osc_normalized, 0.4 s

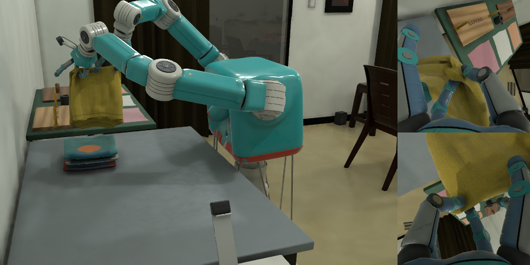R 491 -112 312, 23 -44 -87, 45 -75 49, 0, tips 0 -7 119, 75 0 122, 0 5 125, -76 0 122. L 619 -109 308, 32 -72 -61, 35 -51 78, 2, tips 0 2 123, 75 0 122, 0 -13 119, -76 0 122. Base. Camera 537 1380 539, -22 -93 -31, -97 23 0

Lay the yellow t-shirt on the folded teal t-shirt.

[0.082, -0.073, -0.017, -0.039, -0.007, -0.011, 1.00, 0.000, 0.000, 0.000, 0.000, 0.000, 0.000, 0.000, 0.000, 0.000, 0.000, 0.000, 0.000, 0.078, -0.077, -0.022, -0.051, -0.029, -0.005, 1.00, 0.000, 0.000, 0.000, 0.000, 0.000, 0.000, 0.000, 0.000, 0.000, 0.000, 0.000, 0.000, 0.000, 0.000, -0.001]
